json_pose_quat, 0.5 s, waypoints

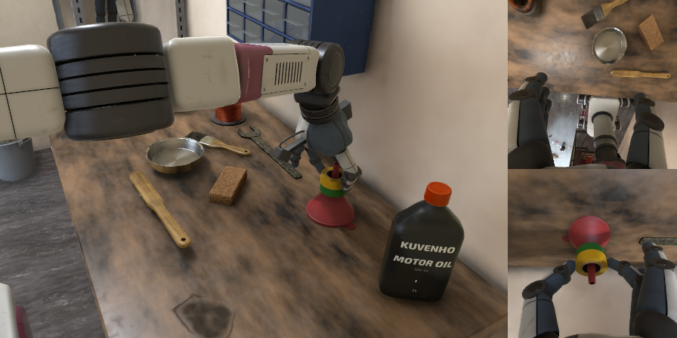R 832 -224 88, 34 6 -94, -10 99 3, 45, tips 0 -34 144, 23 80 145, 0 29 146, -23 80 145. L 583 133 266, 0 0 -100, 0 -100 0, 126, tips 0 76 145, 23 -74 147, 0 -74 147, -23 -74 147. Camera 376 -718 522, 43 72 -54, 87 -50 2
{"right": {"position": [0.832, -0.224, 0.088], "rotation": [0.173, -0.046, 0.984, 0.022], "gripper": 0.045, "thumb": [0.000, -0.034, 0.144], "index": [0.023, 0.080, 0.145], "middle": [0.000, 0.029, 0.146], "ring": [-0.023, 0.080, 0.145]}, "left": {"position": [0.583, 0.133, 0.266], "rotation": [0.000, 1.000, 0.000, 0.000], "gripper": 0.126, "thumb": [0.000, 0.076, 0.145], "index": [0.023, -0.074, 0.147], "middle": [0.000, -0.074, 0.147], "ring": [-0.023, -0.074, 0.147]}}

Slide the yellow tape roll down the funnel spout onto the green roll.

{"right": {"position": [0.832, -0.224, 0.102], "rotation": [0.172, -0.046, 0.984, 0.022], "gripper": 0.087, "thumb": [0.000, -0.055, 0.144], "index": [0.023, 0.098, 0.133], "middle": [0.000, 0.053, 0.146], "ring": [-0.023, 0.098, 0.133]}}
